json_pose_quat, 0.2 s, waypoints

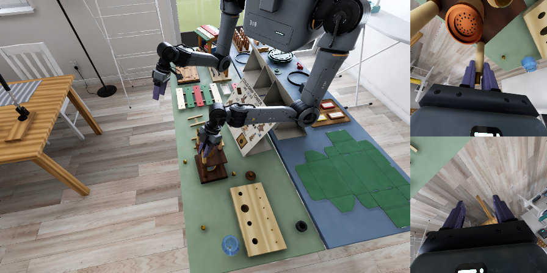R 507 -268 372, 42 -2 -91, 74 58 33, 64. L 518 89 257, 41 2 -91, -6 100 0, 19. Base. Camera 801 475 974, -38 -50 -78, -77 64 -3
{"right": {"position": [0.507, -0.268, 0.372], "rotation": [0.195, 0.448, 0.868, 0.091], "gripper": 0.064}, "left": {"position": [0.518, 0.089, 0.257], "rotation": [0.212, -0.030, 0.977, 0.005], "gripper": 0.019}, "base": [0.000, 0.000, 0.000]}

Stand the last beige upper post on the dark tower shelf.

{"right": {"position": [0.508, -0.268, 0.372]}, "left": {"position": [0.518, 0.089, 0.255], "gripper": 0.000}}
